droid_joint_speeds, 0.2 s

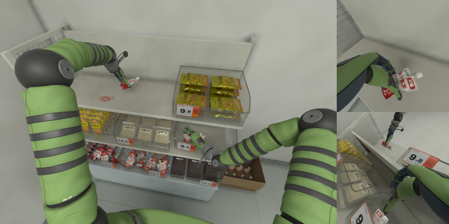R joints 15 58 18 132 -31 -67 -47, 582 -10 911, 62 33 -71, 47 57 67, 59, tips 15 4 146, 23 78 144, 6 78 144. L joints -4 31 -21 80 -18 37 52, 751 401 1121, 9 -35 -93, -64 -74 21, 41, tips 15 -9 147, 23 -65 143, 6 -66 144. Torso joints 533. Camera 54 15 1648, 69 13 -71, 18 -98 0

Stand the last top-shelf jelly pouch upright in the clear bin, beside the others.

[-0.09, -0.28, 0.24, 0.14, -0.08, 0.17, 0.20, 0.51, 0.000, 0.000, 0.000, 0.000, 0.000, 0.000, 0.000, 0.000, 0.000, 0.50, -0.21, 0.63, 0.17, 0.47, -0.14, -0.93, 0.78, 0.000, 0.000, 0.000, 0.000, 0.000, 0.000, 0.000, 0.000, 0.000, 0.000]
